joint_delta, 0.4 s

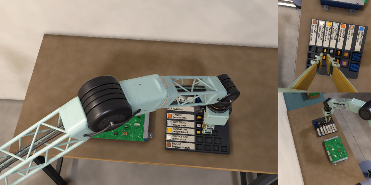R joints 63 58 64 0 58 28, 490 -889 932, 0 0 -100, 100 -1 0, 16. Torso joints 153. Base. Camera -82 -637 2223, 49 4 -87, 7 -100 -1

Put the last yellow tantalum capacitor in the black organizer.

R474428653499423527500 B500500500
